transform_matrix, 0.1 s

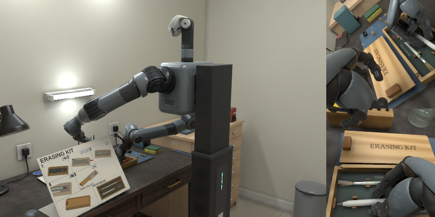R 437 139 32, -17 45 -88, 87 -35 -35, 0, tips 15 35 124, 24 57 126, 6 44 67, -13 41 60. L 562 226 76, -1 1 -100, -4 100 1, 16, tips 17 -24 108, 26 -69 109, 6 -43 75, -13 -40 67. Base. Camera -901 1301 696, 64 -75 -19, -76 -65 0
right matrix: 0.467 0.868 -0.170 0.437 0.820 -0.353 0.450 0.139 0.330 -0.349 -0.877 0.032; gripper: 0.000; thumb: 0.015 0.035 0.124; index: 0.024 0.057 0.126; middle: 0.006 0.044 0.067; ring: -0.013 0.041 0.060
left matrix: -0.999 -0.042 -0.011 0.562 -0.042 0.999 0.007 0.226 0.010 0.008 -1.000 0.076; gripper: 0.016; thumb: 0.017 -0.024 0.108; index: 0.026 -0.069 0.109; middle: 0.006 -0.043 0.075; ring: -0.013 -0.040 0.067
base: 0.000 0.000 0.000

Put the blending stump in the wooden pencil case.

right matrix: 0.467 0.868 -0.170 0.437 0.820 -0.353 0.449 0.138 0.330 -0.349 -0.877 0.032; gripper: 0.002; thumb: 0.015 0.032 0.124; index: 0.024 0.059 0.126
left matrix: -0.999 -0.042 -0.011 0.562 -0.042 0.999 0.008 0.226 0.010 0.008 -1.000 0.076; thumb: 0.017 -0.024 0.109; middle: 0.006 -0.044 0.075
